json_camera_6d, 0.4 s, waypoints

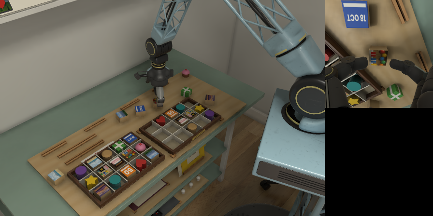R -21 -43 1536, -2 75 66, -17 -65 74, 44, tips 0 -35 158, 30 124 157, 0 33 160, -30 122 159. Base. Camera 987, 2 -78 -63
{"arm": {"position": [-0.021, -0.043, 1.536], "rotation": [-0.986, 0.092, -0.139, -0.165, -0.655, 0.738], "gripper": 0.044, "thumb": [0.000, -0.035, 0.158], "index": [0.030, 0.124, 0.157], "middle": [0.000, 0.033, 0.160], "ring": [-0.030, 0.122, 0.159]}, "base": [0.000, 0.000, 0.000]}

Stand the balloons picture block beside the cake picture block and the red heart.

{"arm": {"position": [-0.021, -0.032, 1.544], "rotation": [-0.986, 0.092, -0.141, -0.166, -0.655, 0.737], "gripper": 0.045, "thumb": [0.000, -0.035, 0.158], "index": [0.030, 0.125, 0.157], "middle": [0.000, 0.033, 0.160], "ring": [-0.030, 0.125, 0.157]}, "base": [0.000, 0.000, 0.000]}
